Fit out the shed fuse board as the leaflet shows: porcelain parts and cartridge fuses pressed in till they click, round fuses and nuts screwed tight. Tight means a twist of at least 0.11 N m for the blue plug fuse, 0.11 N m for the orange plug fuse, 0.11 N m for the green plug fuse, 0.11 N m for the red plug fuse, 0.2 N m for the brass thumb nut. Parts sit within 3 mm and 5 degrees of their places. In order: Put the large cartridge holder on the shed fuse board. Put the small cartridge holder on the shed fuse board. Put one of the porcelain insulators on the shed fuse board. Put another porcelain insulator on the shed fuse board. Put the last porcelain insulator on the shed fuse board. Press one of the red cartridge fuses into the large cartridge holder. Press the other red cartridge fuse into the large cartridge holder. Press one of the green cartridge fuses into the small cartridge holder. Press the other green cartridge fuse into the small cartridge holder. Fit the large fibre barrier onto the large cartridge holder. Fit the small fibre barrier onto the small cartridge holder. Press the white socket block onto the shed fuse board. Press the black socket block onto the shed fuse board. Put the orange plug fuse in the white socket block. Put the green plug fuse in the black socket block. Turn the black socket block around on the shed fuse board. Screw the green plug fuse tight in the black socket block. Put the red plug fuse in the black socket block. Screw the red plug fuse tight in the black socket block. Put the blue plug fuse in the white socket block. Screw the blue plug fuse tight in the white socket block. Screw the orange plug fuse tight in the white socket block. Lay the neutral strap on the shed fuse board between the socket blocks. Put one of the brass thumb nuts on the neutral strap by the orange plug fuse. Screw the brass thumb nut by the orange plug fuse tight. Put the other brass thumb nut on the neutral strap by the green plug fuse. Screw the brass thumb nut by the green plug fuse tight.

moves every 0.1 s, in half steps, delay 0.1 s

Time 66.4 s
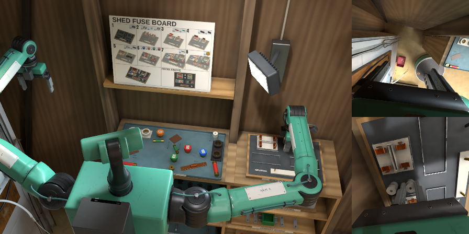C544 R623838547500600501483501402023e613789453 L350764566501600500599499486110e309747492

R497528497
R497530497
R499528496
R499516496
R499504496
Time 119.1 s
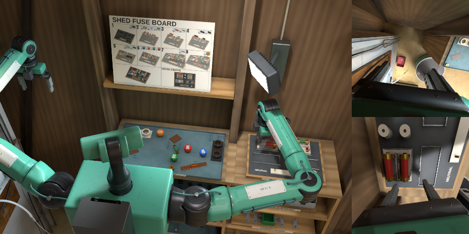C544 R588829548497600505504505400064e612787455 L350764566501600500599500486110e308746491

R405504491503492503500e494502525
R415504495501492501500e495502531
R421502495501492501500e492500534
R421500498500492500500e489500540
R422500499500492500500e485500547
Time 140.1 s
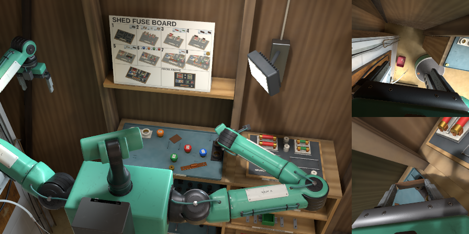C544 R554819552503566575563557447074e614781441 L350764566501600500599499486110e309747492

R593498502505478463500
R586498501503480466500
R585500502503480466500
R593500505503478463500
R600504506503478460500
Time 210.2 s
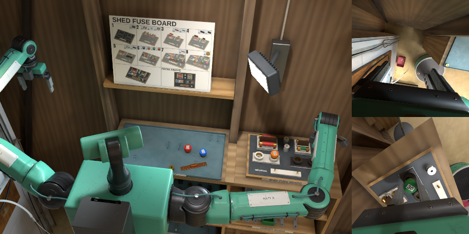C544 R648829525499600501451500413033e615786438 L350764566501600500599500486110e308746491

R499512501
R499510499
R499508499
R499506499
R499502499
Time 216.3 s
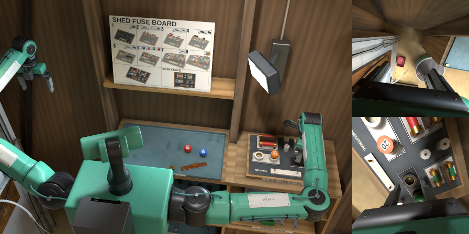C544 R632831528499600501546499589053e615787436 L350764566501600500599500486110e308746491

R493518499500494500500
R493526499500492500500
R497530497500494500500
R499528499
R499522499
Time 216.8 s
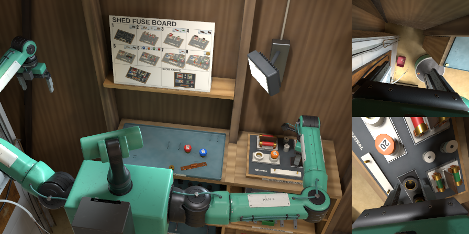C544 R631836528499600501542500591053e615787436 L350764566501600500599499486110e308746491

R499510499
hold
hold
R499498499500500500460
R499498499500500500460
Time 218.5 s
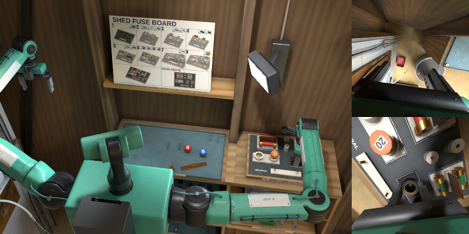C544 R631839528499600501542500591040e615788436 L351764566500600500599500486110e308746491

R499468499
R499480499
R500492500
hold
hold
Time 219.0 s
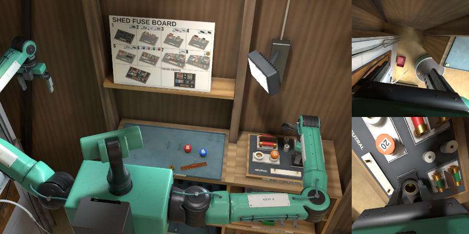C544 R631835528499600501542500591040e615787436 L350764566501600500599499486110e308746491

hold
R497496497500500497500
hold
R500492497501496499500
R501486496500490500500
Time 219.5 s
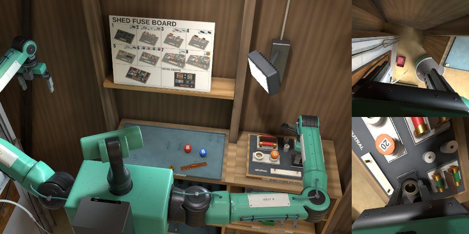C544 R631835528500600501542499591040e615787436 L350764566501600500599500486110e308746491

R500482494500480500500
R500484492500468500500
R503484489501456499500
R506484489501448499500
R507482490499444499500
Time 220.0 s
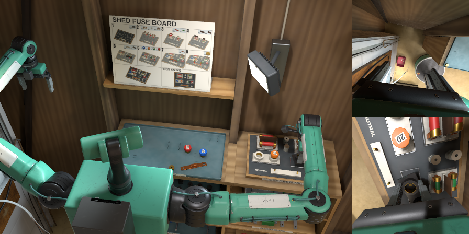C544 R632832527500600501515499599040e615787435 L350764566501600500599500486110e308746491

R510484490499442499500
R511486491501442499500
R513490490501442499500
R514490489499442499500
R514492489499442499500
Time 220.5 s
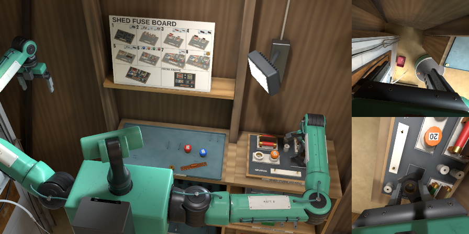C544 R635829524500600501463499593040e615787433 L350764566501600500599500486110e308746491

R514494491500442500500
R513494493500442500500
R513494493500444500500
R513494493501444499500e500494500
R514496494501442499500e500494503
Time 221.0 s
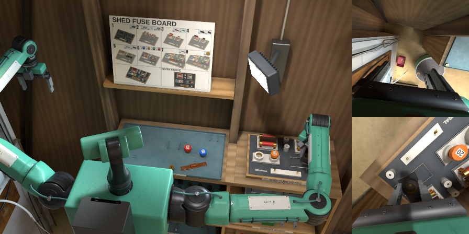C544 R639828523500600501422499562040e615787433 L350764566501600500599500486110e308746491

R513496496500442500500e500496506
R513496496501442501500e500502506
R514494497503442500500e500500506
R513496499503442500500e500500508
R511496500501442499500e500498508
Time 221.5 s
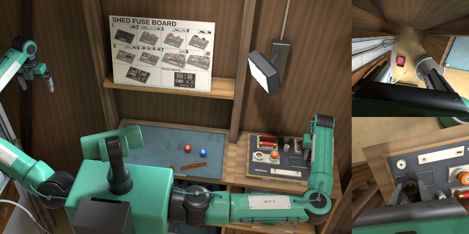C544 R643828522499600502401499514040e615786433 L350764566501600500599500486110e308745491

R511498500501442499500e500500511
R511498500503442500500e500498508 Le504500501
R511500500501444501500
R510500501503444500500
R509506503501442499500
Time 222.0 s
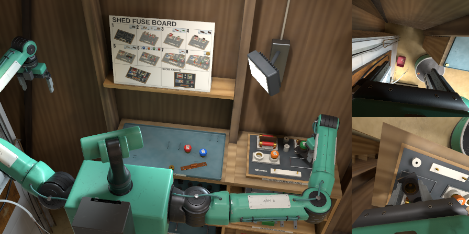C544 R646829523498600502407499462040e615786434 L350764566500600500599500486110e308745491

R507508504501442499500
R503510506500444500500
R500512506499444499500
R500512506500450497500
R499510504501458499500
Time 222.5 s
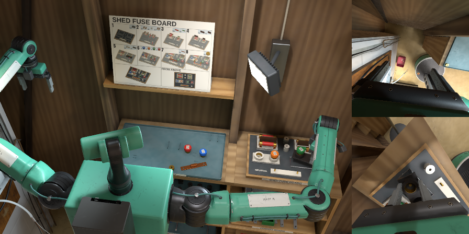C544 R648832524499600502438501421040e615786436 L350764566501600500599500486110e308745491

R497508503500468500500
R497506503499476501500
R497504503500486500500
R497500500500494500500
hold
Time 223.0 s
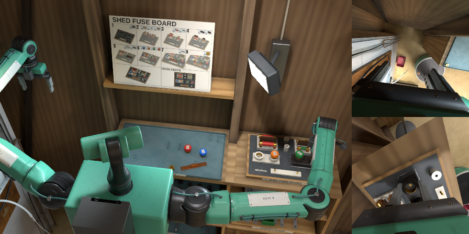C544 R648835526499600501458501409040e615787438 L350764566501600500599500486110e308745491

hold
hold
R499504499
R499512499
R499514499
R499510499
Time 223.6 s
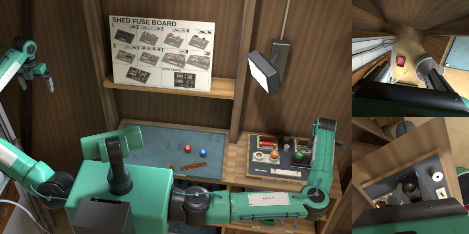C544 R648837526499600501458501409040e615787438 L350764566501600500599500486110e308745491

R499510499500500497500
R499514499
R499518499499500496500
R499524499499500493500
R499526499
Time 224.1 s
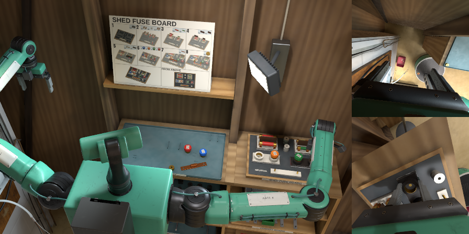C544 R648839526501600501458501409040e615788438 L350764565501600501599499486110e308745491

R499522499
R499512499500500500500
R499502499501500504500
R499500499
hold
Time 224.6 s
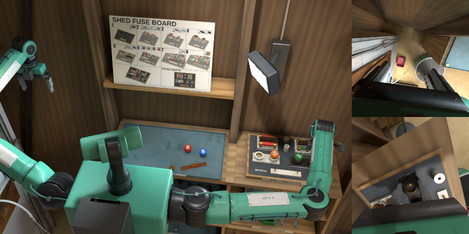C544 R648839525501600500458501409040e615788438 L350764566501600500599499486110e309745491

hold
hold
R499496499500500500500
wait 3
R499498499500500500510
R499498499500500500509
hold
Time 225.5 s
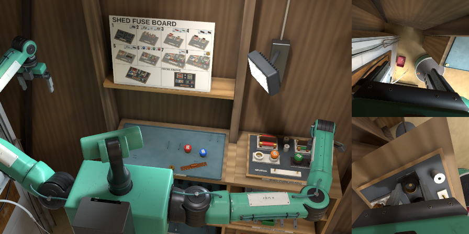C544 R648839526501600500458501409050e615788438 L350764566501600500599500486110e308745491

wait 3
R499496499
R499482499501500501500
R499464499501498501500
R499458499500484500500
R496464499500466500500
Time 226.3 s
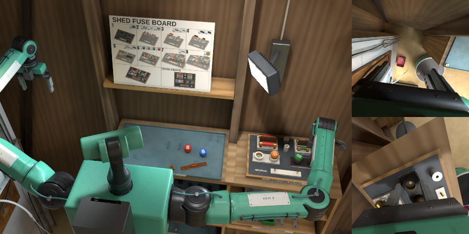C544 R648835525500600501459501409049e615787438 L350764566501600500599500486110e308745491

R492468500500452500500
R484466502500444500500
R477470503500442500500
R470476504500444500497
R469484506500450500497
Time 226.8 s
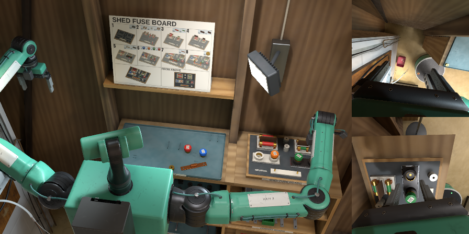C544 R644827526500600501504501400049e615786438 L350764566501600500599500486110e308745491

R469490506500458500500
R475498503500468500500
R479500502500476500500
R489500500500486500500
R494498500
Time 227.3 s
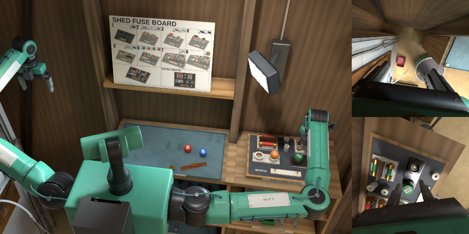C544 R638826527500600501535501406046e615786438 L350764566501600500599500486110e308745491

hold
hold
R484500502500496500500
R472506503501490501500
R472516503500488503500
R480526500499490501500
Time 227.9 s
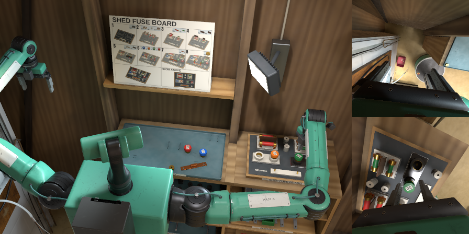C544 R635827528500600501539501408046e615787437 L350764566501600500599500486110e308745491

R490528501500494500500
R497520500
R499510499
hold
hold
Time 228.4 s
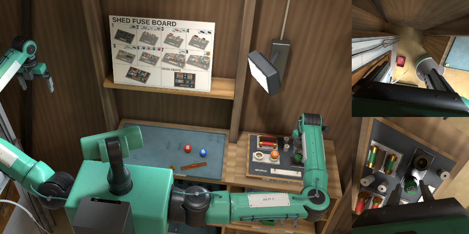C544 R632832529499600501544501410046e615787437 L350764566501600500599500486110e308745491

R500496497500500500460
R500496497500500500460
R499498499500500500466
hold
hold
hold
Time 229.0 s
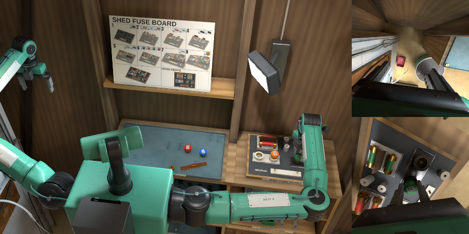C544 R632833529499600501544501410033e615787437 L350764566501600500599500486110e308745491

R499498496500546500500
R500498494500594500500
R499498493500616500500
R499498493500616500500
R497498494499616501500
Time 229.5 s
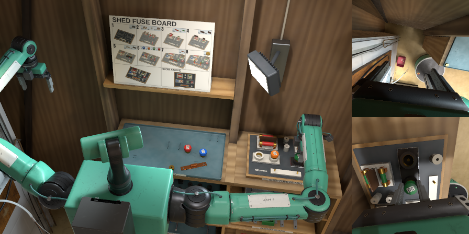C544 R633833528499600501481501402033e615788436 L350764566501600500599500486110e308745491

R497498494499616501500
R496498496499616501500e500494500 Le503498503
R496498496499616501500
R494498497499616501500
R494498497499616501500
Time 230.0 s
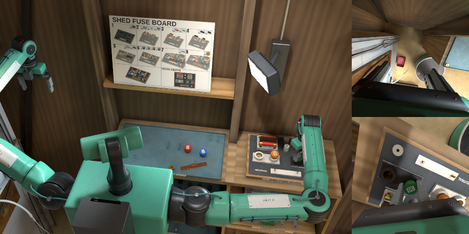C544 R632833527499600501406500467033e615787435 L350764566501600500599499486110e309745491

R494498500499618501500
R494498500500618503500
R496498501501616501500
R496498501501616501500
R496498501501616501500
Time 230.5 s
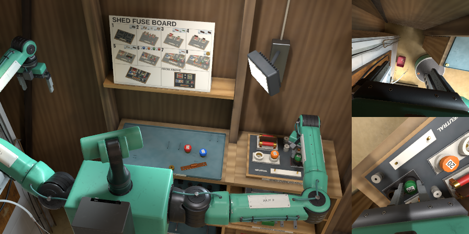C544 R631833527499600501425499566033e615787435 L350764566501600500599499486110e309745491

R497498503501618501500
R497498503501618501500
R500498503501616501500e500496508
R500498503501616501500
R500498503500618500500
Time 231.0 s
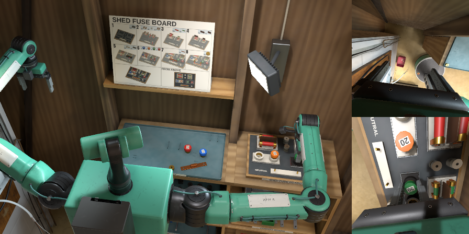C544 R630833528499600501520499598033e615788436 L350764566501600500599499486110e308745491

R501498501500618500500
R501498501500616500500
R503498500500616500500
R503498500500610500500
R501496499500570500500
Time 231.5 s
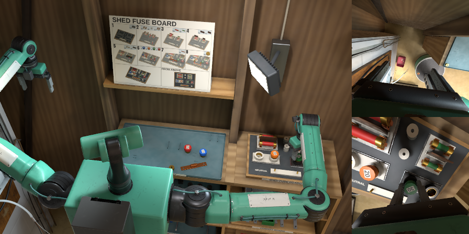C544 R631833529499600501595501530033e615788437 L350764566501600500599499486110e308745491

R500496497500526500500
hold
hold
R499496493500500500510
R499496490500492500509
R500496492500450500500
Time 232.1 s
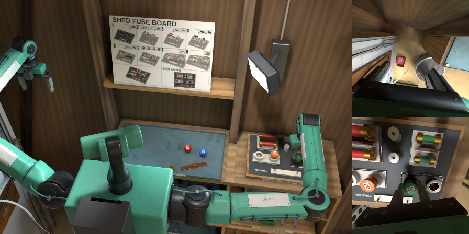C544 R631833529499600501599501510041e615788437 L350764566501600500599500486110e308745491

R499498496500406500500
R499500499500382500500
R499498499500378500500
R499498499501378499500
R499498499501378499500
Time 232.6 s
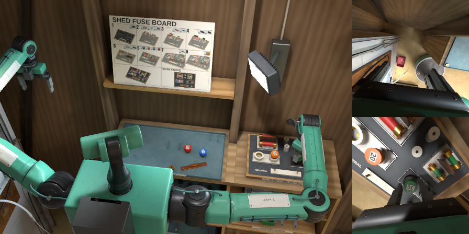C544 R631833528498600501563500577042e615788436 L350764566501600500599499486110e308745491

R500498497501378499500
R499498499500378500500
R499498499500378500500
R499498499500378500500
R500498497503378500500
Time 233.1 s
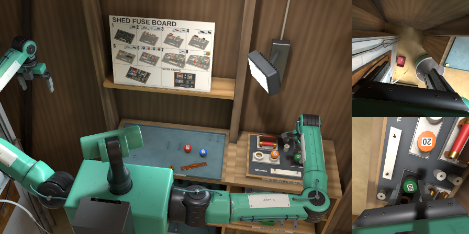C544 R631833528499600501459499591042e615788436 L350764566501600500599500486110e308745491

R499498499503378500500e501494501
R499496499501378499500
R499496499500378500500
R499498499500378500500
R500498500500378500500
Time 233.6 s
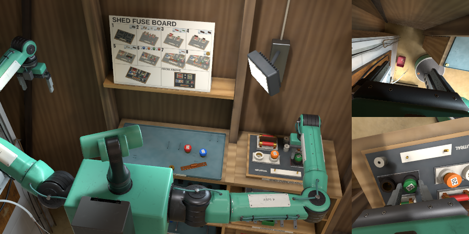C544 R631833528499600501400499504042e615788436 L350764566501600500599499486110e308744491

R499498499501378499500
R500498497503378500500
R500498497501378501500
R499498499500378500500
R499498499500378500500
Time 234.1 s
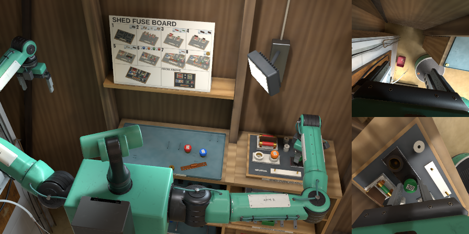C544 R631833528499600501451501413042e615788436 L350764566501600500599499486110e308744491

R499498499501378499500
R499498499501378499500
R499498499500378500500e500494503 Le504498501
R499498499500378500500
R500496497500386500500
